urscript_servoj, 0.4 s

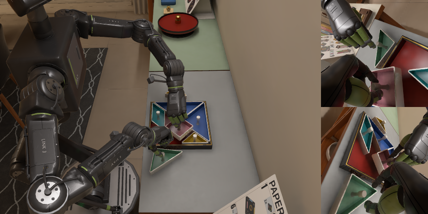R joints 35 76 -51 129 68 -44 -23, 393 -240 76, 29 -12 -95, 38 92 0, 17, tips 15 24 124, 15 69 126, 7 43 74, -10 41 65, -21 39 59. L joints 75 12 -87 83 88 -49 -48, 470 -123 82, 29 -10 -95, 31 95 0, 4, tips 15 -33 124, 16 -60 126, 7 -45 63, -10 -43 56, -22 -42 51. Torso joints 428. Base. Camera 369 -861 912, 3 71 -70, 100 -7 -3
servoj([0.6049, 1.3327, -0.8946, 2.2444, 1.1788, -0.7720, -0.4039]) # right
rq_move(210) # right
set_thumb([0.015, 0.024, 0.124]) # right
set_index([0.015, 0.069, 0.126]) # right
set_middle([0.007, 0.043, 0.074]) # right
set_ring([-0.010, 0.041, 0.065]) # right
set_little([-0.021, 0.039, 0.059]) # right
servoj([1.3127, 0.2059, -1.5203, 1.4532, 1.5376, -0.8515, -0.8311]) # left
rq_move(245) # left
set_thumb([0.015, -0.033, 0.124]) # left
set_index([0.016, -0.060, 0.126]) # left
set_middle([0.007, -0.045, 0.063]) # left
set_ring([-0.010, -0.043, 0.056]) # left
set_little([-0.022, -0.042, 0.051]) # left
set_torso([0.428])
set_base([0.000, 0.000, 0.0000])

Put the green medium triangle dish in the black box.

servoj([0.5997, 1.3234, -0.8994, 2.2376, 1.1687, -0.7713, -0.4025]) # right
set_ring([-0.010, 0.041, 0.066]) # right
set_little([-0.021, 0.039, 0.058]) # right
servoj([1.3094, 0.2056, -1.5177, 1.4471, 1.5467, -0.8559, -0.8499]) # left
rq_move(255) # left
set_thumb([0.016, -0.041, 0.122]) # left
set_index([0.017, -0.052, 0.123]) # left
set_ring([-0.010, -0.044, 0.055]) # left
set_little([-0.021, -0.042, 0.051]) # left
set_base([0.000, 0.000, 0.0002])
